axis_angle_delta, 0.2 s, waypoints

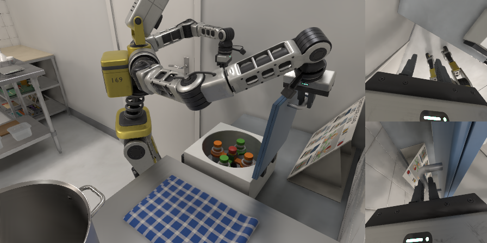R 486 -529 403, 38 32 -87, -63 77 1, 12. L 450 40 285, 0 0 -100, -59 -81 0, 46. Base. Camera 21 -1068 714, 16 85 -51, 98 -20 -3

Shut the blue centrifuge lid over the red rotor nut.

right position: 0.2 -0.3 0.0; rotation: -0.44 -0.58 0.69 0.7; gripper: 0.7
left position: 0.1 -0.1 -0.1; rotation: 0.53 -0.13 0.84 0.5
base: 0.0 0.0 0.0
